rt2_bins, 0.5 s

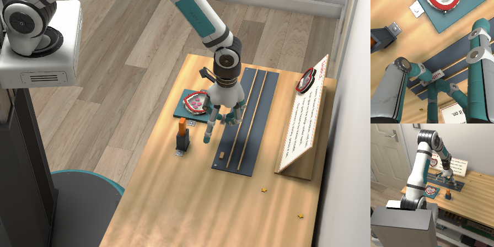R 585 -118 80, 0 0 -100, 95 -32 0, 11, tips 0 -14 133, 98 -32 141, 8 11 132, -7 11 133, -95 -31 143. Base. Camera 409 -1326 1273, 4 71 -70, 100 -6 -1

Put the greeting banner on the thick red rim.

0 100 205 154 128 127 134 255 128 128 128 128 128 128 129 128 129 127 127 128 128 128 128 128 128 128
